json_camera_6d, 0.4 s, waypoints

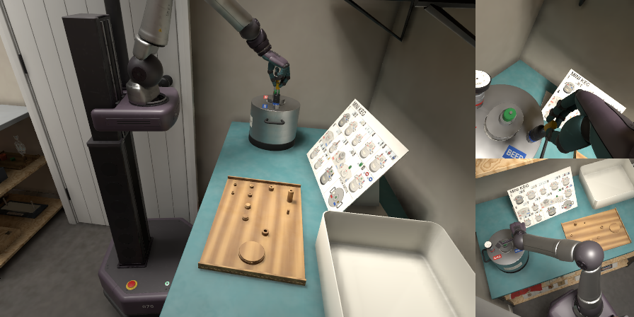R 163 -305 1140, 2 85 53, 99 5 -12, 7, tips 15 36 124, 24 58 126, 6 57 125, -10 43 56, -22 41 51. Base. Camera 1394, 4 -86 -51
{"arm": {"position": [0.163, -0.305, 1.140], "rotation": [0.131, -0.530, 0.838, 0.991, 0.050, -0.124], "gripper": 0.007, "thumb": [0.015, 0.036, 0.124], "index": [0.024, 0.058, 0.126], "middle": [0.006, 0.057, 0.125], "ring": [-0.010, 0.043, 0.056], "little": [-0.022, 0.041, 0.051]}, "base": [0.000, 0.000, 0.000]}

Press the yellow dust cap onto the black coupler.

{"arm": {"position": [0.163, -0.299, 1.143], "rotation": [0.132, -0.529, 0.838, 0.991, 0.050, -0.124], "gripper": 0.000, "thumb": [0.017, 0.049, 0.119], "index": [0.022, 0.049, 0.122], "middle": [0.006, 0.051, 0.122], "ring": [-0.010, 0.043, 0.056], "little": [-0.021, 0.041, 0.051]}, "base": [0.000, 0.000, 0.000]}
